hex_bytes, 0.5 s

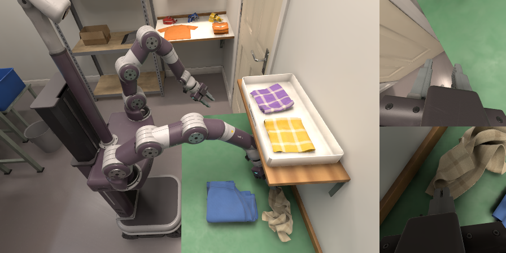R 300 853 422, 44 76 -48, -74 0 -68, 2. L 61 793 920, 62 78 -4, -55 41 -73, 36. Base. Camera 1653, -5 73 68, 100 7 0

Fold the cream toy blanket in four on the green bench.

5FB5E660F991850642FE78008008008008008009E8800800800
